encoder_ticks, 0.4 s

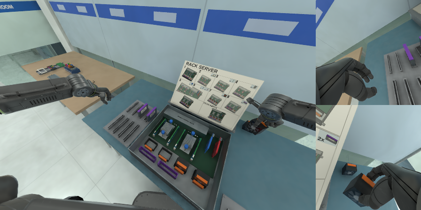R joints 121 75 -137 109 55 -81 109, 468 -475 189, 0 -1 -100, 35 -94 1, 32, tips 13 17 104, 20 61 105, 7 62 105, -8 27 56, -17 33 46. L joints 113 69 -123 108 66 -49 50, 545 330 216, 0 0 -100, -100 0 0, 18, tips 13 -24 104, 20 -54 105, 6 -55 105, -8 -34 56, -18 -33 50. Torso joints 769. Base. Camera 134 7 635, 69 6 -72, 8 -100 0
3429,2897,484,3285,2670,1122,3291,32,13,17,104,20,61,105,7,62,105,-8,27,56,-17,33,46,3330,2831,647,3277,2794,1495,2620,18,13,-24,104,20,-54,105,6,-55,105,-8,-34,56,-18,-33,50,769,0,0,2048

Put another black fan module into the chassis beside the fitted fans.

3373,2970,560,3536,2559,1190,3113,17,17,57,85,18,39,98,5,41,97,-8,27,56,-17,33,46,3329,2830,647,3277,2793,1496,2620,18,13,-25,104,20,-55,106,6,-55,105,-9,-33,56,-18,-33,50,770,0,0,2048
